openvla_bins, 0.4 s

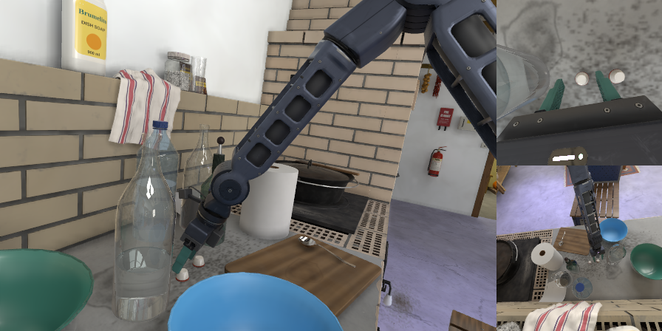R -150 222 691, -50 83 25, 24 -15 96, 59. Camera 412, 12 -98 -18

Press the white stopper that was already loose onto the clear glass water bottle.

123 145 133 128 128 128 138
